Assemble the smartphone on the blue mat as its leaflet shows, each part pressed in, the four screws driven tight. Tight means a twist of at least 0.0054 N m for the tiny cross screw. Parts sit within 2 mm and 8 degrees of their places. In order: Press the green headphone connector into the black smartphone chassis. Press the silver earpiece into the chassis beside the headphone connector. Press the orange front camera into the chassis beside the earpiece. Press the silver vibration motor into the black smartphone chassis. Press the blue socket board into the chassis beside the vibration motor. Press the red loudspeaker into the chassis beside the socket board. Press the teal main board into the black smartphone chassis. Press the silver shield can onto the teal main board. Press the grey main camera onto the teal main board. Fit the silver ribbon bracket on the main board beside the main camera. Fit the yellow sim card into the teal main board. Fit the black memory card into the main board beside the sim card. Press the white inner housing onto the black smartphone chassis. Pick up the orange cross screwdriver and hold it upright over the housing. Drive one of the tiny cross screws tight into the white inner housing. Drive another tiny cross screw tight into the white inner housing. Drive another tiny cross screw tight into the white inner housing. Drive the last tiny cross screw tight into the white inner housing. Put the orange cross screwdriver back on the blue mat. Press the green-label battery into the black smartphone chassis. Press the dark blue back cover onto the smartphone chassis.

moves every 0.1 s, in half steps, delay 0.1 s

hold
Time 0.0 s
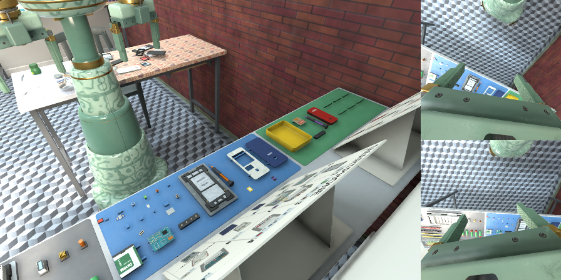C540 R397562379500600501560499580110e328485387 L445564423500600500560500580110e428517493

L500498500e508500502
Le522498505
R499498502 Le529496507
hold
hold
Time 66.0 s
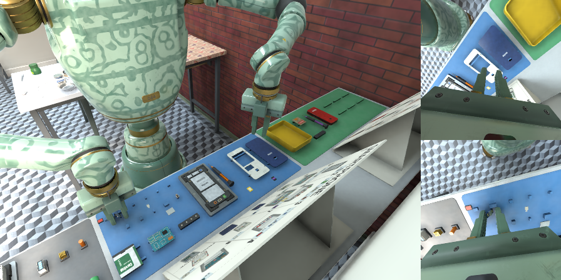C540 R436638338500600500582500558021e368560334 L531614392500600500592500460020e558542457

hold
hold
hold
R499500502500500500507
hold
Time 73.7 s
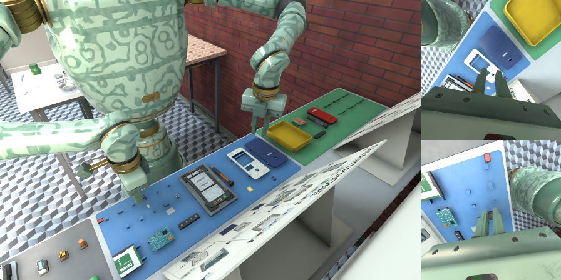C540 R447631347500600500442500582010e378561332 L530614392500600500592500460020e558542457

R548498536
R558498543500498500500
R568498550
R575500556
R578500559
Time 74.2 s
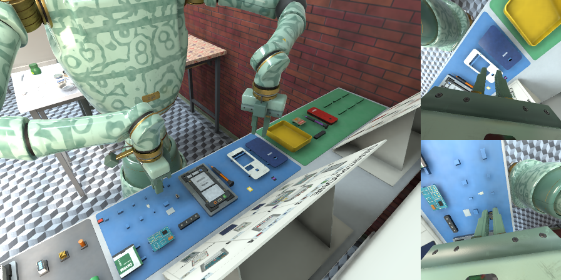C540 R461631357499600500442500581010e393564334 L530614392500600500592500460020e558542457

R575498556501498498500
R564498549
R552500541
R534504527
R517510514
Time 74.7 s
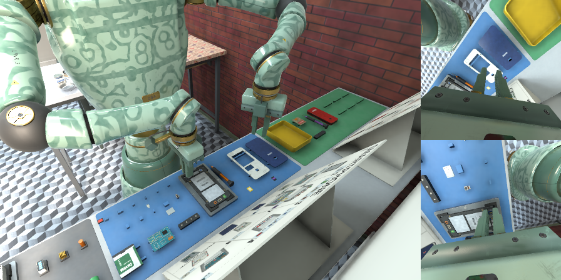C540 R479631371500600500441499581010e414566341 L531614392500600500592500460020e558542457

R507508504
R502504501
hold
hold
hold
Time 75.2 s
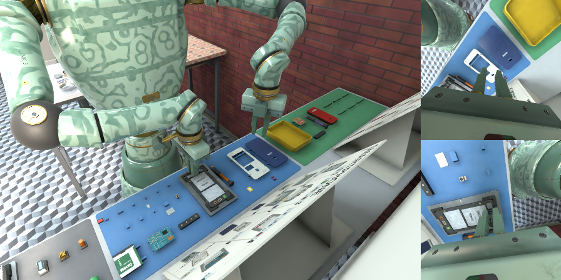C540 R482633373500600500441500581010e416568343 L531614392500600500592500460020e558542457

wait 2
R499502502
R499504502498500499500
R499506502
R499504502
R500502500
R500500500
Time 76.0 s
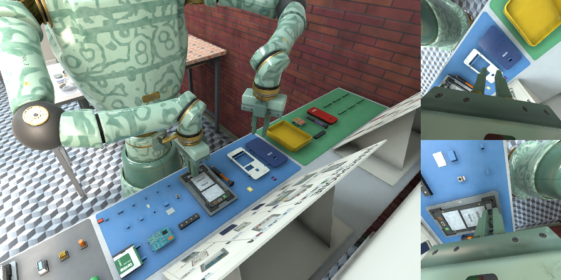C540 R482634373500600500441500581010e416568343 L531614392500600500592500460020e558542457

hold
hold
R499500502500500500510
R500500500500500500505
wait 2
R500496500
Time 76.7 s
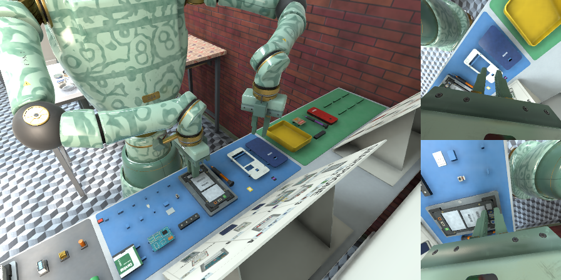C540 R482635373500600500441500581015e416568344 L531614392500600500592500460020e558542457

R499492502
R504492501500500500485
R510496501
R513500500
R506504500
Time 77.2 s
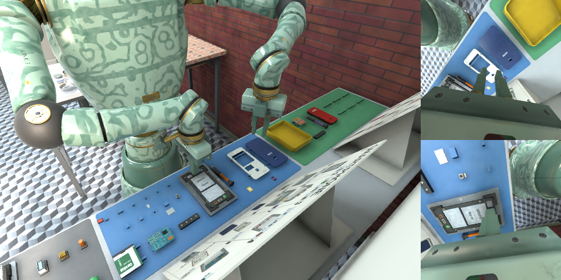C540 R483633373500600500441500581000e417568344 L531614392500600500592500460020e558542457

R502506501
R499508502
hold
hold
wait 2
R491486495500500500517
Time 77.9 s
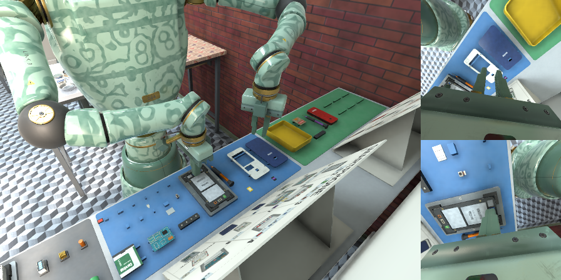C540 R484635373500600500441500581000e418568345 L531614392500600500592500460020e558542457

R481472488
R458476473
R436492462
R422500453500502500500
R415500449
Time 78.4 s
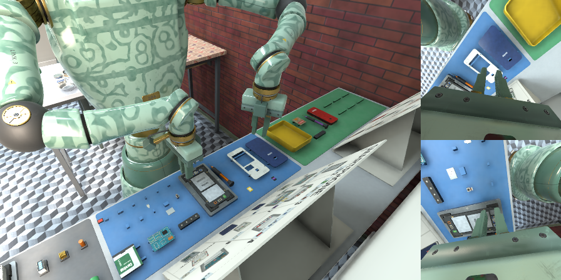C540 R476631368501600499441501581017e409566339 L531614392500600500592500460020e558542457

R414498446
R416500447501502502500
R415500449
R415500449
R415500449
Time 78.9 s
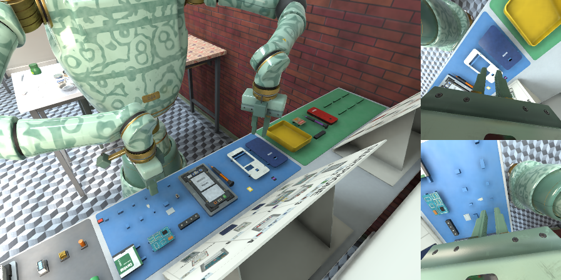C540 R453631353500600500442500582017e385562332 L531614392500600500592500460020e558542457

R415500449
R417500450
R421500451500502500500
R435504459
R451512470
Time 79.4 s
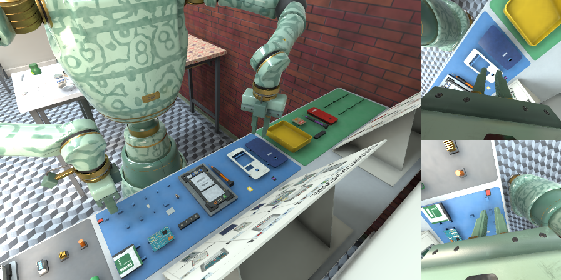C540 R431631340501600500443500582017e361555333 L531614392500600500592500460020e558542457

R472518483499500502500
R490518493
R498514499
hold
hold
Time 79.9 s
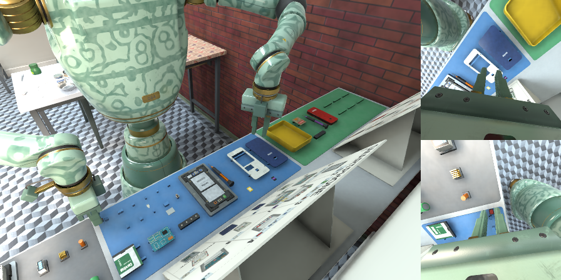C540 R424635335500600500443500582017e356554335 L531614392500600500592500460020e558542457

hold
R500500500
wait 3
R500500500
R500506500
R500508500
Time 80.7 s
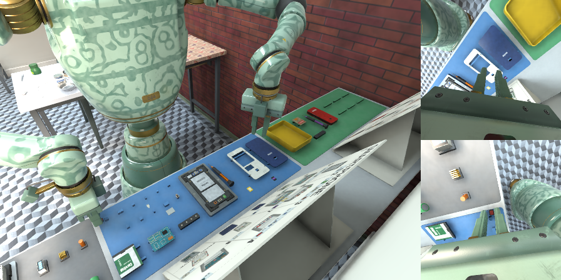C540 R424636335500600500443500582017e356555335 L531614392500600500592500460020e558542457

R500508500
R498506499
R498506501
R499504502
R500504500
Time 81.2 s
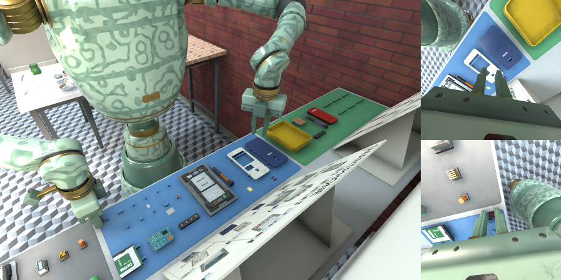C540 R423638335500600500443500582017e356555335 L531614392500600500592500460020e558542457

R500504500
R499506502
R500500500
hold
hold
hold
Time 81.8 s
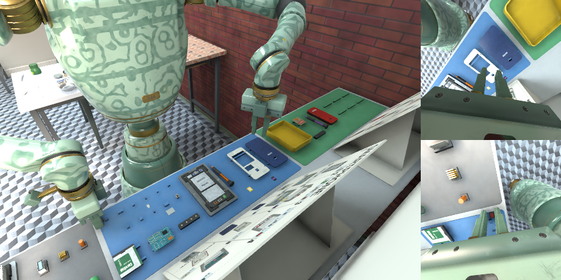C540 R424638335500600500443500582017e356556335 L530614392500600500592500460020e558542457

hold
hold
R499500502500500500493
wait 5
R501478502
R506458506
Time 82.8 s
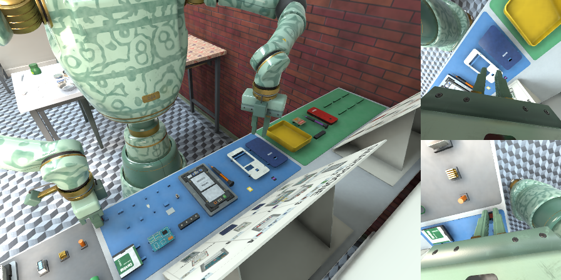C540 R424638335500600500443500582011e356556336 L531614392500600500592500460020e558542457

R533462521
R561480540
R581492550
R585498555500498500500
R587500556
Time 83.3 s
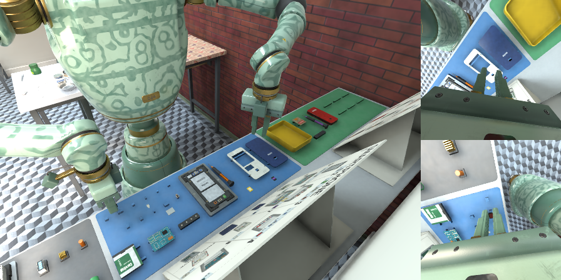C540 R435631342500600500443500582011e366557333 L531614392500600500592500460020e558542457

R587498556
R589498559
R587498558501498498500
R587498556
R584500553
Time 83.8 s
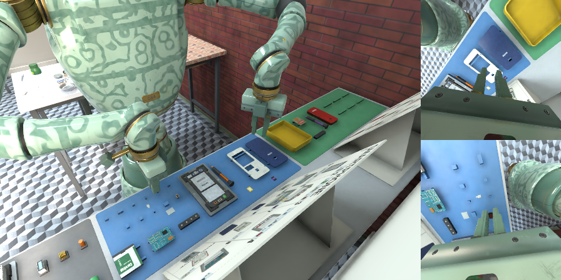C540 R459631358500600500442500581011e391564334 L531614392500600500592500460020e558542457

R575500550500498500500
R560500542
R540504525
R519508512
R506508506
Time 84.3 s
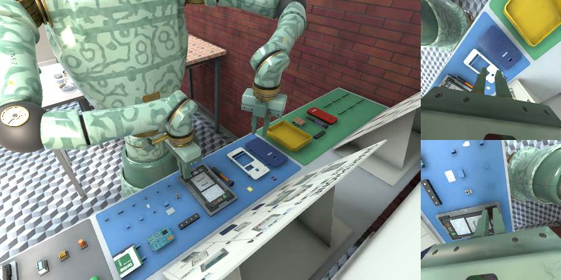C540 R477632369499600500441499581011e412566340 L531614392500600500592500460020e558542457

R503504503
hold
hold
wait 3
R498502499
R498504499498500499500
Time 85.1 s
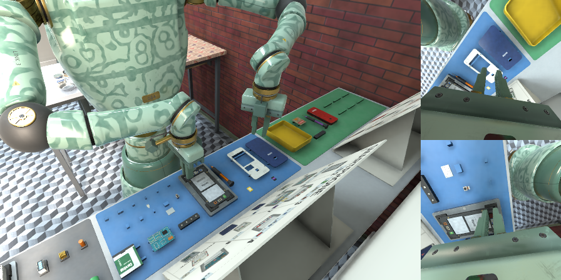C540 R478633370500600500441500581011e412567341 L531614392500600500592500460020e558542457

R500504500
R500504500
hold
R500502500
hold
